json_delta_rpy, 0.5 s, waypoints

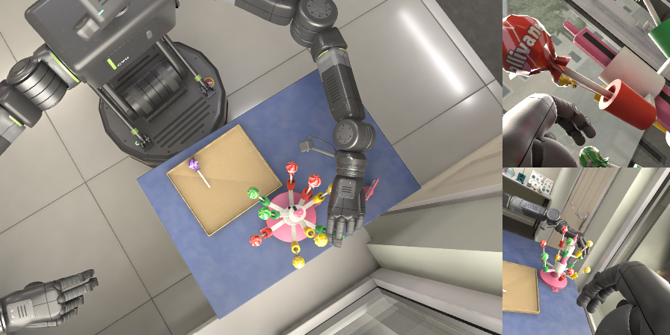R 501 -393 1060, 7 45 -89, 51 75 42, 34, tips 15 22 125, 23 71 126, 6 71 126, -10 40 66, -21 39 59. L 782 57 930, 54 -42 -73, -36 67 -65, 34, tips 15 -22 124, 24 -72 125, 6 -71 125, -10 -40 65, -21 -38 58. Camera 667 -87 1899, -13 10 -99, 67 74 -1

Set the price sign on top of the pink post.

{"right": {"position": {"x": -0.1, "y": 0.1, "z": 0.0}, "thumb": {"thumb_x": 0.1, "thumb_y": -0.2, "thumb_z": 0.0}, "index": {"index_x": 0.0, "index_y": -0.1, "index_z": 0.0}, "middle": {"middle_x": 0.0, "middle_y": 0.5, "middle_z": 0.0}, "ring": {"ring_x": -0.1, "ring_y": 0.2, "ring_z": 0.1}, "little": {"little_x": 0.3, "little_y": -0.1, "little_z": -0.1}}, "left": {"position": {"x": -16.2, "y": 17.7, "z": 19.5}, "rotation": {"roll": -0.1, "pitch": 2.2, "yaw": 2.4}, "grip": 0.25, "thumb": {"thumb_x": 0.0, "thumb_y": -5.0, "thumb_z": 0.0}, "index": {"index_x": 0.0, "index_y": 9.0, "index_z": 0.0}, "middle": {"middle_x": 0.0, "middle_y": 4.0, "middle_z": 0.0}, "ring": {"ring_x": -0.2, "ring_y": 0.0, "ring_z": 0.0}, "little": {"little_x": 0.0, "little_y": -1.0, "little_z": 0.7}}}
